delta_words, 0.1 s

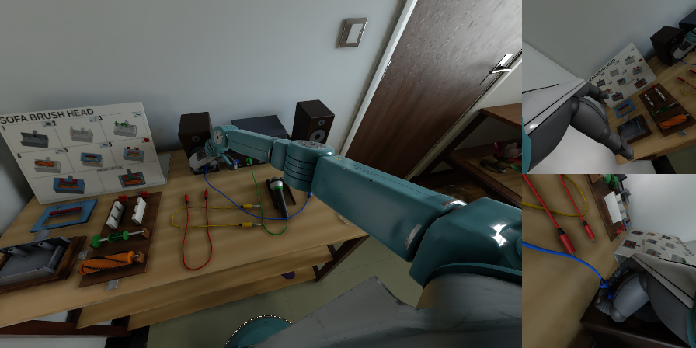R -225 495 486, -11 90 41, -96 1 -28, 2, tips 23 34 107, 19 57 108, 7 45 62. L -478 111 74, 0 100 0, 39 0 -92, 96, tips 15 12 123, 21 -106 124, 4 -106 125. Base. Head -23 47. Camera 530, 0 73 68, 100 0 0

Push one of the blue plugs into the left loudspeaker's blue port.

R up 1 away 8 cw 1 close 2t497528478i506475479m500500500 L left 1 down 1 away 1 tipaway 0 E501500
